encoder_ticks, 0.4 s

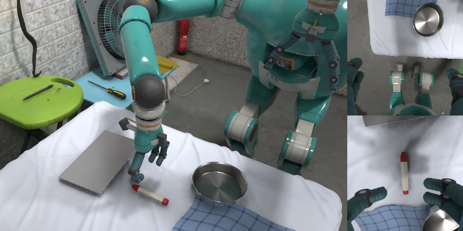R joints 125 60 -93 76 -82 74 43, 658 -202 87, 0 1 -100, -100 0 0, 51, tips 0 -34 132, 12 34 133, -12 34 133. L joints 151 60 -72 114 -62 99 0, 435 62 352, 0 0 -100, 0 -100 0, 126, tips 0 75 145, 12 -74 147, -12 -74 147. Torso joints 148. Camera 1195 126 718, -73 -36 -59, -48 87 6
3475,2733,993,2917,1113,2886,2537,51,0,-34,132,12,34,133,-12,34,133,3762,2731,1232,3341,1345,3173,2051,126,0,75,145,12,-74,147,-12,-74,147,148

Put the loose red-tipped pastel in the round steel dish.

3420,2681,970,2867,1094,2820,2533,39,0,-25,129,12,28,130,-12,28,130,3761,2731,1231,3342,1344,3172,2051,126,0,75,145,12,-74,147,-12,-74,147,149
